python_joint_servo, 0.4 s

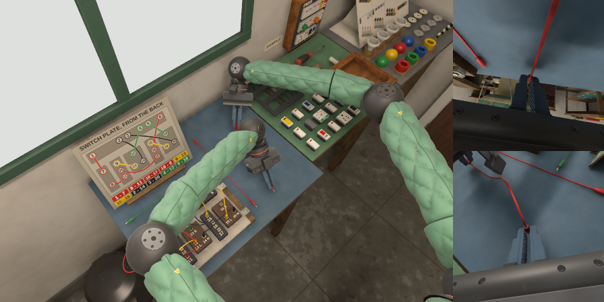R joints 90 36 -104 61 -42 96 -114, 898 -268 44, -51 50 -71, 70 71 0, 7. L joints 91 5 -104 82 -48 95 63, 633 -192 33, -68 12 -72, -18 -98 0, 7. Torso joints 582. Base. Camera 394 246 1028, 38 -35 -86, -66 -75 2
right.servo_j([1.572, 0.633, -1.807, 1.063, -0.738, 1.673, -1.987])
right.gripper.move(0.007)
left.servo_j([1.590, 0.079, -1.821, 1.424, -0.835, 1.661, 1.097])
left.gripper.move(0.007)
torso.move(0.582)
base.move(0.000, 0.000, 0.000)

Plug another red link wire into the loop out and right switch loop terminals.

right.servo_j([1.619, 0.728, -1.793, 1.323, -0.711, 1.440, -1.702])
right.gripper.move(0.000)
left.servo_j([1.749, 0.202, -1.797, 1.646, -0.891, 1.556, 1.198])
left.gripper.move(0.000)
torso.move(0.579)
